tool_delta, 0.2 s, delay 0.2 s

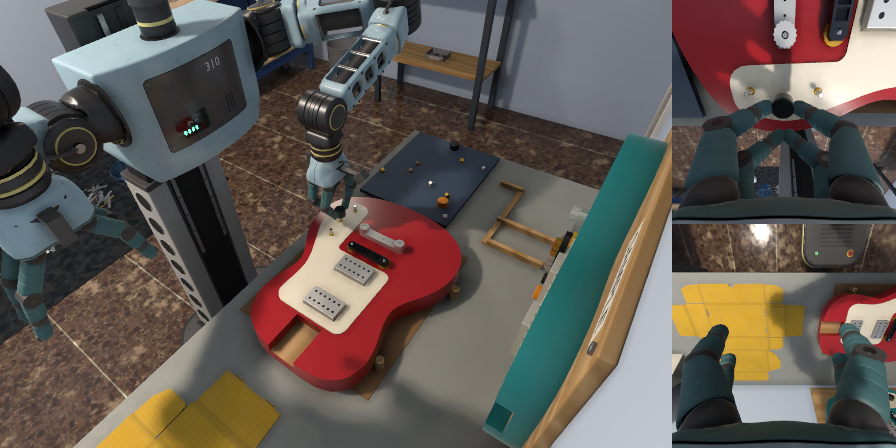R -305 363 297, 0 100 0, 60 0 80, 112, tips 19 -66 131, 19 66 131, -19 66 131, -19 -66 131. L -52 604 660, 0 100 0, -62 0 -79, 17, tips 18 15 131, 19 -18 131, -19 -5 130, -19 5 130. Base. Camera 684, -5 71 71, 100 7 0

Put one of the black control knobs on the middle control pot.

R500500500t500500500i500500500m500500500r500500500 L500501506500500500485t500488496i500521490m500517491r500483491 B500500500
